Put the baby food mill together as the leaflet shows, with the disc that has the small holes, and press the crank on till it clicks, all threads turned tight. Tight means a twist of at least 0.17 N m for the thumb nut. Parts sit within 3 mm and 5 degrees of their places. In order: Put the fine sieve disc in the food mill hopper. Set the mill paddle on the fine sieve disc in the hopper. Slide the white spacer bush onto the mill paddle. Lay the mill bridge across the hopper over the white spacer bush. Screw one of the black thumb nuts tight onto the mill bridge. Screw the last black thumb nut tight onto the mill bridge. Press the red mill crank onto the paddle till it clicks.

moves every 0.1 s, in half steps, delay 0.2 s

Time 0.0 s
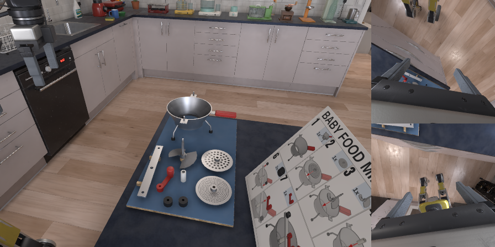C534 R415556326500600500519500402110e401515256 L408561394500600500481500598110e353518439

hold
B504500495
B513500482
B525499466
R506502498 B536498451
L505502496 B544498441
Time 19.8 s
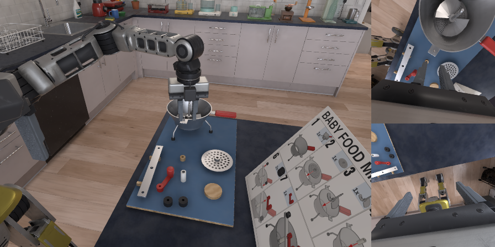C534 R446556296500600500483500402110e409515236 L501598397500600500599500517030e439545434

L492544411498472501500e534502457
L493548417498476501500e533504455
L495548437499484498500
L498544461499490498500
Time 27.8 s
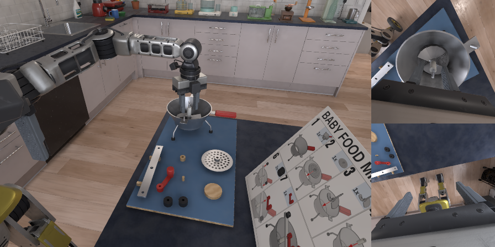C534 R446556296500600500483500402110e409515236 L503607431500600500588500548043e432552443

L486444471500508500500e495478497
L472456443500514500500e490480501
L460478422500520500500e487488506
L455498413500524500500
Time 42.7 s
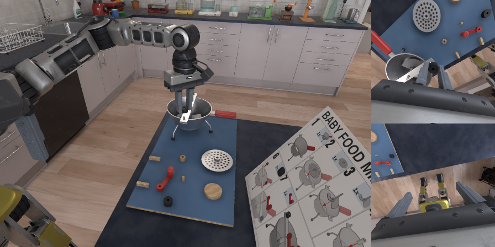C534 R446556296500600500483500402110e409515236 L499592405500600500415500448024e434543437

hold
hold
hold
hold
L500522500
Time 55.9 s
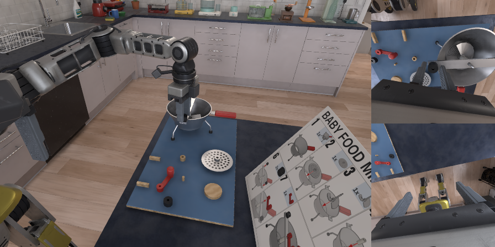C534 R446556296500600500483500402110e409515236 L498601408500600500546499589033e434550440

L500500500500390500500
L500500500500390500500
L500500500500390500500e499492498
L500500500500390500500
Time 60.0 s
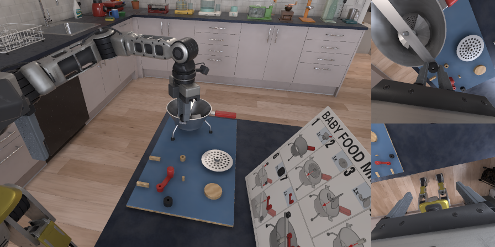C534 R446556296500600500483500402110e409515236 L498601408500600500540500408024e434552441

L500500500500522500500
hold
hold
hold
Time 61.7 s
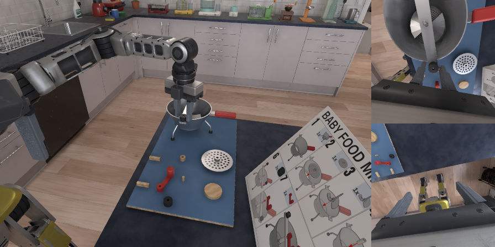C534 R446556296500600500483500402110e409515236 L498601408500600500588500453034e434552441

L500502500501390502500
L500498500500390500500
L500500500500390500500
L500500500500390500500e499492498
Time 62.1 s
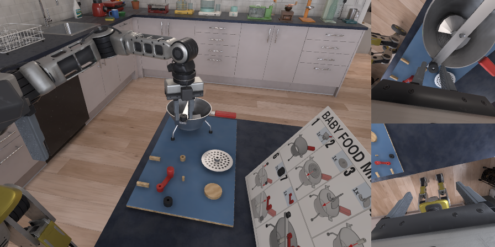C534 R446556296500600500483500402110e409515236 L498601408500600500594500535034e434551440

L500500500500388500500
L500498500500388500500
L500500500500390500500e499494498
L500500500500390500500
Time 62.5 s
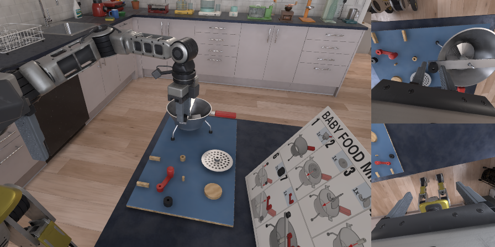C534 R446556296500600500483500402110e409515236 L498601408500600500537500593034e434550440

L500500500500390500500
L500500500500390500500e498496501
L500500500500390500500
L500500500500390500500e498492499
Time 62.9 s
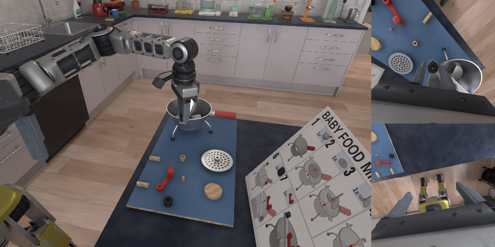C534 R446556296500600500483500402110e409515236 L498601408500600500456500590034e434549440

L500502500500388500500
L500500500499388498500
L500500500499390498500e498494501
L500500500500414500500
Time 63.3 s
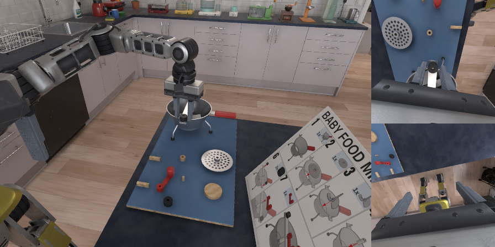C534 R446556296500600500483500402110e409515236 L498601408500600500404500527034e434548440

L500498500500458500500
L500500500
hold
hold
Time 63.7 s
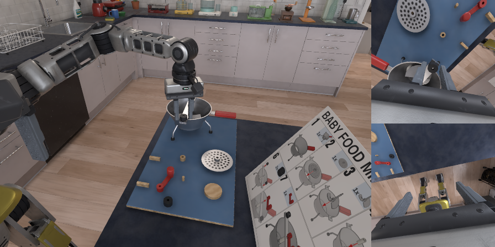C534 R446556296500600500483500402110e409515236 L498601408500600500402500478034e434547440

L500500500500502500467
hold
hold
hold
L500500500500524500500
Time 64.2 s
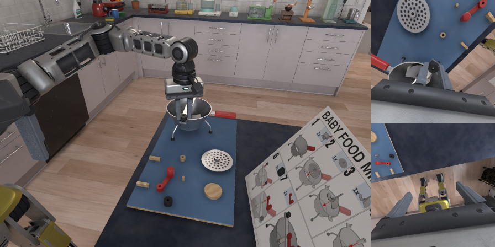C534 R446556296500600500483500402110e409515236 L498601408500600500402500478024e434547440

L500500500500568500500
L500500500500600500500e500502500
L500500500500610500500
L500500500500610500500
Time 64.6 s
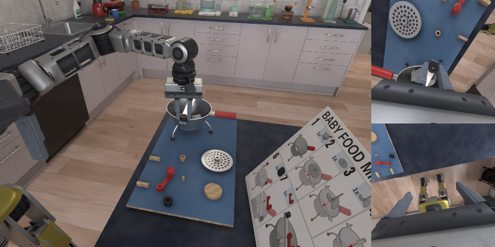C534 R446556296500600500483500402110e409515236 L498601408500600500401500512024e434548440

L500500500500610500500e501504502
L500500500500612500500
L500500500500612500500
L500500500500610500500e500502500
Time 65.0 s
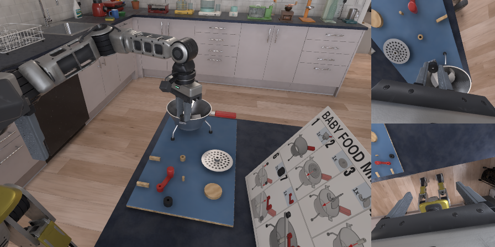C534 R446556296500600500483500402110e409515236 L498601408500600500442500582024e434549440

L500500500500610500500
L500500500500610500500
L500500500500612500500e502502499
L500500500500612500500
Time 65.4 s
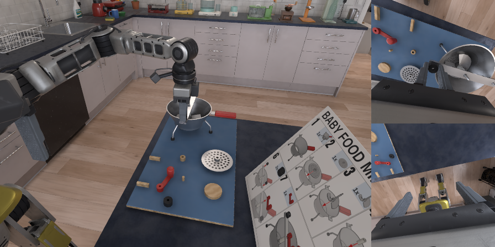C534 R446556296500600500483500402110e409515236 L498601408500600500522500598024e434550440

L500500500500610500500
L500500500500610500500
L500500500500610500500e498500501
L500500500500610500500
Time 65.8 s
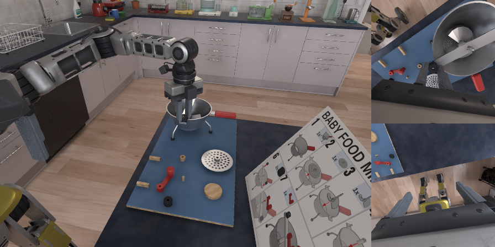C534 R446556296500600500483500402110e409515236 L498601408500600500587500549024e434551441

L500500500500612500500
L500500500500612500500e500502500
L500500500500610500500
L500500500500610500500
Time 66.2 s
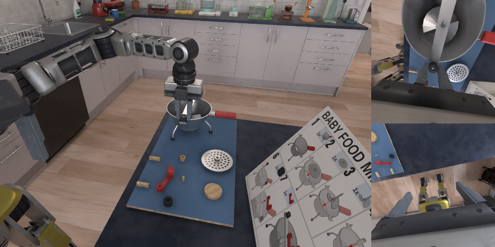C534 R446556296500600500483500402110e409515236 L498601408500600500598500478024e435552441

L500502500500612500500e497502503
L498502501500612500500
L498502501500610500500
L498502501500586500500
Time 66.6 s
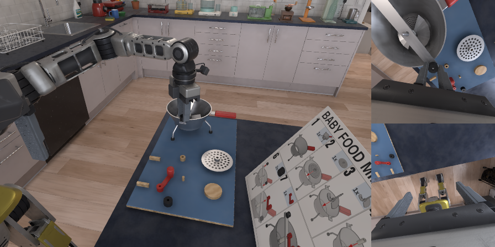C534 R446556296500600500483500402110e409515236 L498601408500600500539500408024e435552441

L498500501500542500500
hold
hold
hold
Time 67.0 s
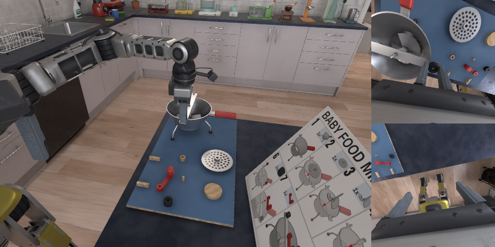C534 R446556296500600500483500402110e409515236 L498601408500600500490500400024e435553441

hold
L500500500500500500510
hold
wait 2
L500500500500474500500e496496501
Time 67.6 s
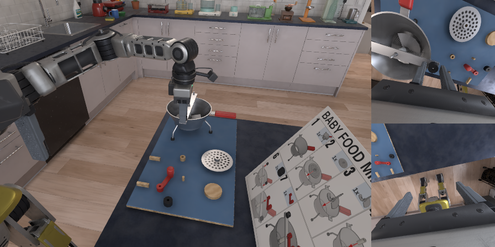C534 R446556296500600500483500402110e409515236 L498601408500600500490500400034e435553441

L500500500500430500500
L500500500500400500500e496494501
L500500500500390500500
L499500498500388500500
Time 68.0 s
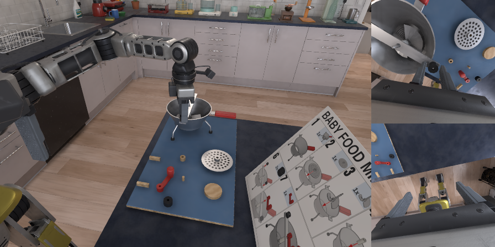C534 R446556296500600500483500402110e409515236 L498601408500600500525500403034e435553441

L500500500500390500500e496496501
L500500500500390500500
L500498500500390500500
L500500500500388500500e501494498
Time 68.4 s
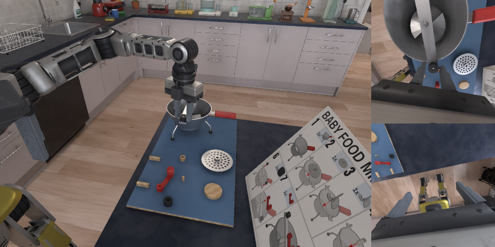C534 R446556296500600500483500402110e409515236 L498601408500600500588500453034e434552441

L500502500500388500500
L500500500500390500500
L500500500500390500500e498496501
L500500500500390500500
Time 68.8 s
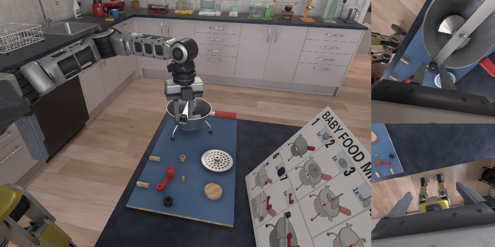C534 R446556296500600500483500402110e409515236 L498601407500600500594500535034e434551441

L500500500500390500500
L500500500500390500500e499492498
L500500500500388500500
L500498500500388500500
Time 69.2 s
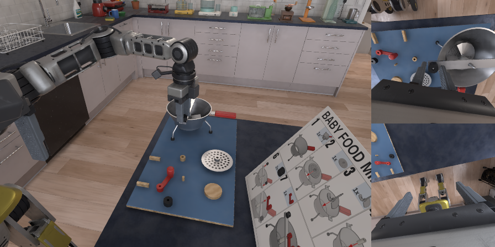C534 R446556296500600500483500402110e409515236 L498602408500600500537500593034e434551441

L500500500500390500500e499494498
L500500500500390500500
L500500500500390500500
L500500500500390500500e496496501
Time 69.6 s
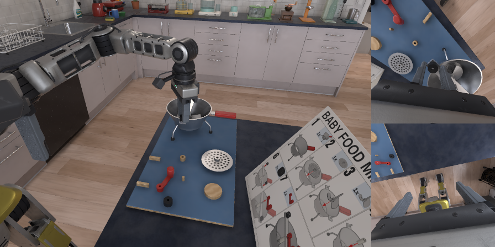C534 R446556296500600500483500402110e409515236 L498601408500600500456500590034e434549440

L500500500500390500500
L499500498500390500500e498492499
L500500500500388500500
L500500500499414498500
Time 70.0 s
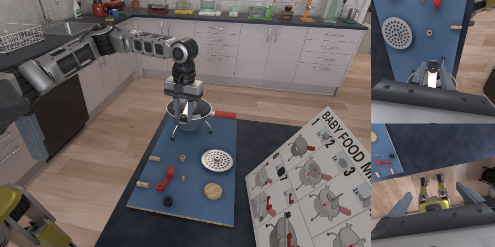C534 R446556296500600500483500402110e409515236 L498601408500600500407500537034e434548440

L500500500500458500500
hold
L500500500500500500500
hold
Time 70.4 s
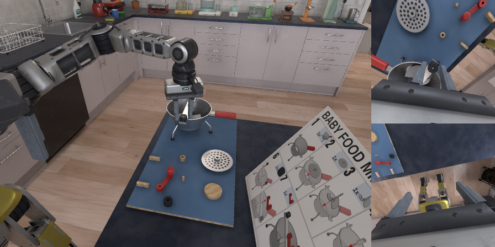C534 R446556296500600500483500402110e409515236 L498601408500600500403500478034e434548440

hold
hold
L500500500500500500466
hold
hold
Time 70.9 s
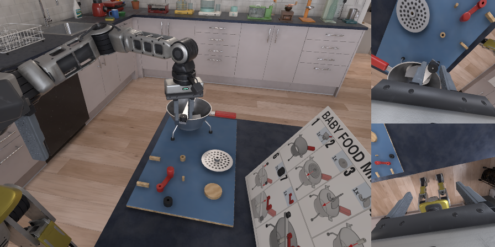C534 R446556296500600500483500402110e409515236 L498601408500600500402500478034e434548440

hold
L500500500500526500500
L500500500500570500500e500498500
L500500500500600500500
